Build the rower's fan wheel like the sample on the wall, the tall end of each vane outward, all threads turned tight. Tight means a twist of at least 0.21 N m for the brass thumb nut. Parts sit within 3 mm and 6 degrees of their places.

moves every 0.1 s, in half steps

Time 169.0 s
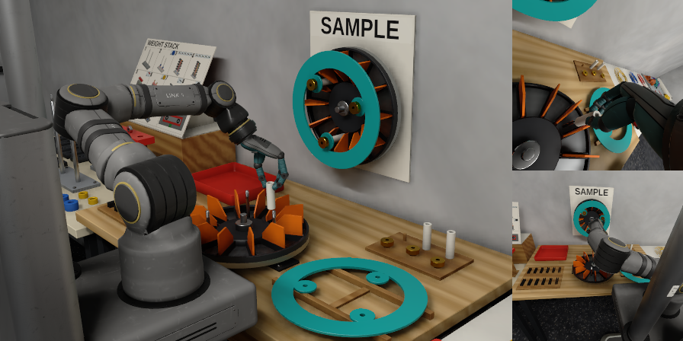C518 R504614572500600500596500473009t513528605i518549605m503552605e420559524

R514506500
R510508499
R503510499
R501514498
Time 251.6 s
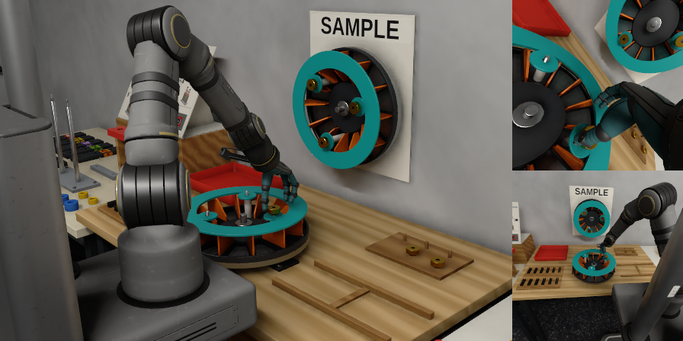C518 R509627579500600500568500573060t517498604i518570605m503571605e460526511

R533500508t502511501
R533500493t497511500
R531500482t496511500
R521500471t490509500
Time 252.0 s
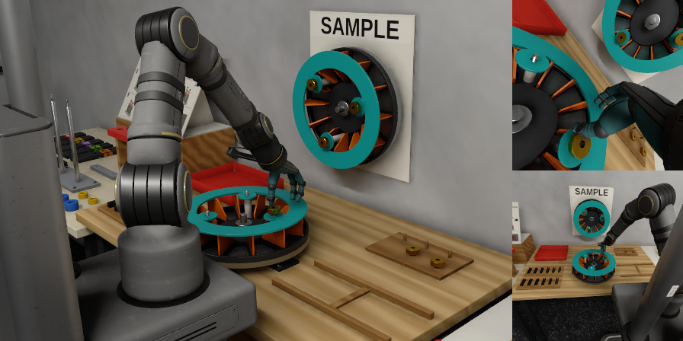C518 R513627579500600500569500573047t526511604i518570605m503571605e464527511

R513502463
R497502465t486499501
R485502468t487493500
R474502481t489487501
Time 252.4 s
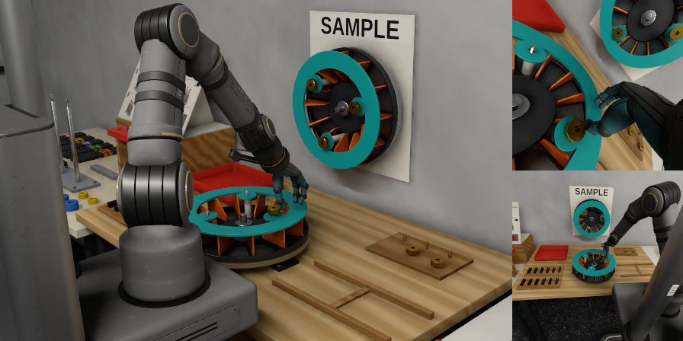C518 R513627574500600500569500573035t510522603i518570605m503571605e464525509

R469502492t494483501
R471502507t499482501
R475502520t504484500
R486502529t508490500
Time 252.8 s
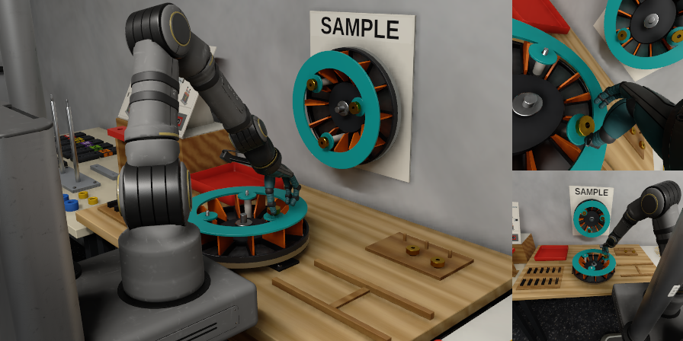C518 R509627575500600500568500573056t502501603i518570605m503571605e460525509

R498500532t511496501
R512500529t512501501
R524498525t511506501
R532500514t506510501
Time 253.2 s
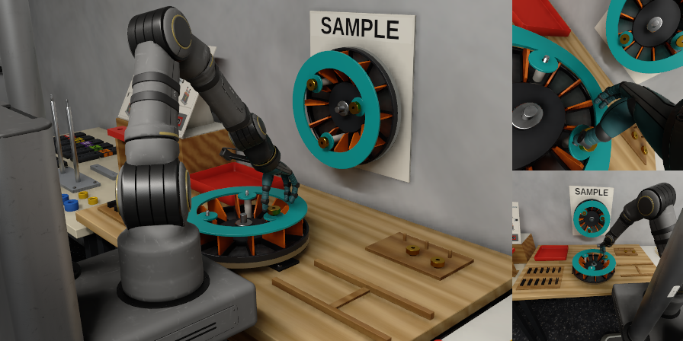C518 R509627579500600500568500573060t518498604i518570605m503571605e461527511

R536500500t501511500
R533500486t497511500
R526500474t493511500
R518502466t489508501
